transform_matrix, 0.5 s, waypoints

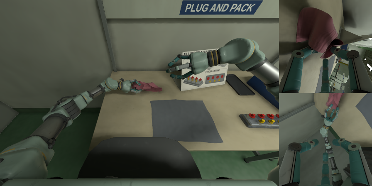R 508 -155 318, 29 80 -53, -90 5 -42, 44, tips 0 -30 146, 26 15 147, -26 15 146. L 658 7 43, 32 -83 -46, 65 -16 74, 36, tips 0 25 147, 23 -13 146, -23 -13 146. Base. Head 0 48. Camera 105 -1 602, 67 0 -75, 0 -100 0
right matrix: 0.311 -0.904 0.293 0.508 -0.601 0.052 0.797 -0.155 -0.736 -0.424 -0.528 0.318; gripper: 0.044; thumb: 0.000 -0.030 0.146; index: 0.026 0.015 0.147; middle: -0.026 0.015 0.146
left matrix: 0.687 0.651 0.323 0.658 0.537 -0.155 -0.829 0.007 -0.490 0.743 -0.456 0.043; gripper: 0.036; thumb: 0.000 0.025 0.147; index: 0.023 -0.013 0.146; middle: -0.023 -0.013 0.146
base: 0.000 0.000 0.000
head: 0.001 0.838

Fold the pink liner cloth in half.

right matrix: 0.311 -0.904 0.293 0.508 -0.602 0.051 0.797 -0.155 -0.736 -0.424 -0.528 0.318; thumb: 0.000 -0.029 0.146
left gripper: 0.019; thumb: 0.000 0.013 0.147; index: 0.016 -0.010 0.147; middle: -0.016 -0.010 0.147
